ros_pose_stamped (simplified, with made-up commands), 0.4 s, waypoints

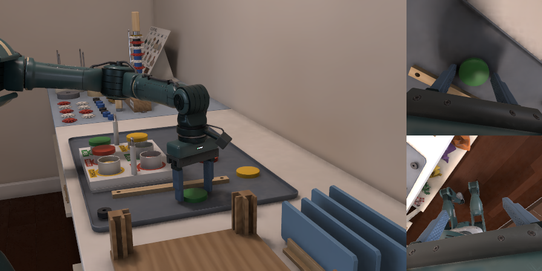R 269 -175 296, -1 0 -100, 0 -100 0, 110. L 562 221 22, 0 0 -100, -58 -82 0, 71. Base. Camera 860 -734 448, -26 92 -29, 96 27 -2
right_pose: {position: {x: 0.2689, y: -0.1746, z: 0.2961}, orientation: {x: -1.000, y: 0.000, z: 0.003, w: 0.001}}
right_gripper: {position: 0.1100}
left_pose: {position: {x: 0.5618, y: 0.2208, z: 0.0216}, orientation: {x: 0.953, y: -0.303, z: -0.002, w: 0.000}}
left_gripper: {position: 0.0709}
base: {forward: 0.0000, left: 0.0000, turn_left: 0.000}

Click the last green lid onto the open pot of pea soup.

right_pose: {position: {x: 0.2688, y: -0.1746, z: 0.2960}, orientation: {x: -1.000, y: 0.000, z: 0.003, w: 0.001}}
left_pose: {position: {x: 0.5621, y: 0.2214, z: 0.0178}, orientation: {x: 0.953, y: -0.303, z: -0.001, w: 0.000}}
left_gripper: {position: 0.0509}
base: {forward: -0.0002, left: -0.0001, turn_left: 0.000}
